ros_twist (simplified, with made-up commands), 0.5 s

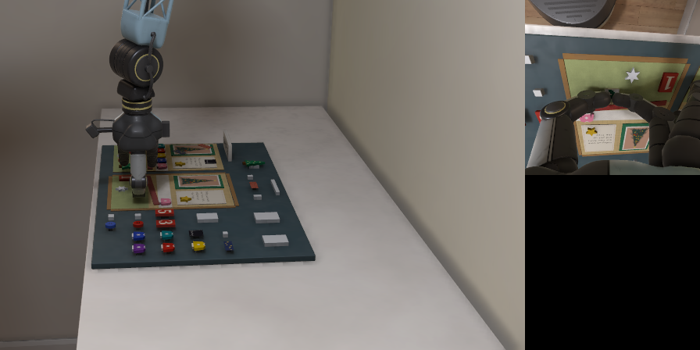R 471 175 876, 1 8 -100, 13 99 8, 1, tips 0 -15 158, 30 125 157, 0 9 160, -30 121 160. Camera 249 -1532 1542, 26 90 -34, 96 -27 3

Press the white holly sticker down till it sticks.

twist: {linear: {x: 0.000, y: -0.001, z: -0.025}, angular: {x: 0.00, y: 0.00, z: 0.00}}
gripper: {position: 0.000}
thumb: {thumb_x: 0.000, thumb_y: 0.001, thumb_z: -0.001}
index: {index_x: 0.000, index_y: -0.008, index_z: 0.004}
middle: {middle_x: 0.000, middle_y: -0.002, middle_z: -0.001}
ring: {ring_x: 0.000, ring_y: -0.002, ring_z: 0.001}
